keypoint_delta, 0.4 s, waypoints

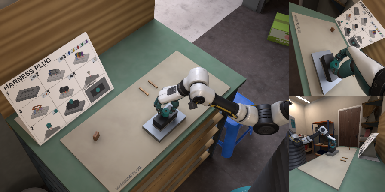R 100 1143 772, 0 100 0, -100 0 7, 22, tips 15 29 124, 24 67 125, 6 66 125, -10 41 58, -21 41 53. Base. Camera 1247, 1 80 60, 100 -1 0

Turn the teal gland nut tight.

R499500499475501480527501521t502513497i499493498m500494498r499501498l500501498 B500500499
